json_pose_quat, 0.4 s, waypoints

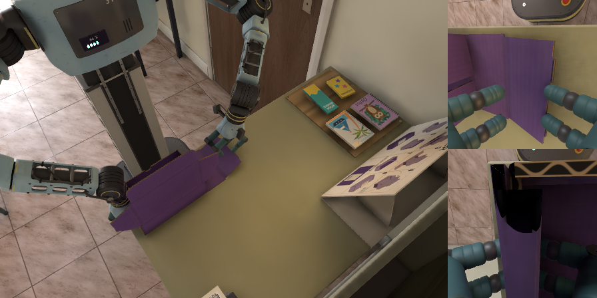R 399 -189 -14, 0 1 -100, -1 100 1, 3, tips 19 -10 107, 19 9 106, -19 9 106, -19 -10 107. L 392 142 28, 1 -41 -91, -2 91 -41, 37, tips 19 29 113, 19 -25 111, -19 -25 111, -19 29 113. Base. Camera 901 -170 938, -47 29 -83, 59 81 -5
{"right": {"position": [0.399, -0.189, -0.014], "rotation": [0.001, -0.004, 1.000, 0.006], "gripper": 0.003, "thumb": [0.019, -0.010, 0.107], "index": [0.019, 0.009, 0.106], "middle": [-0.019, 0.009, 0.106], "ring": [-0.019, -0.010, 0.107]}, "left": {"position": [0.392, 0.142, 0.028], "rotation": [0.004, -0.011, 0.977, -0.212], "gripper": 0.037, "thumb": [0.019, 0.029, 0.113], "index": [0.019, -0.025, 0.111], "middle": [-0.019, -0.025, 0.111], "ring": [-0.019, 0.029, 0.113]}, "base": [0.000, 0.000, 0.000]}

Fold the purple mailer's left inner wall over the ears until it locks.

{"right": {"position": [0.399, -0.188, -0.020], "rotation": [-0.002, -0.003, 1.000, 0.000], "gripper": 0.000, "thumb": [0.019, -0.002, 0.101], "index": [0.019, -0.004, 0.095], "middle": [-0.019, -0.004, 0.095], "ring": [-0.019, 0.003, 0.096]}, "left": {"position": [0.394, 0.110, 0.060], "rotation": [0.003, -0.010, 0.976, -0.215], "gripper": 0.031, "thumb": [0.019, 0.024, 0.111], "index": [0.019, -0.022, 0.110], "middle": [-0.019, -0.022, 0.110], "ring": [-0.019, 0.022, 0.110]}}
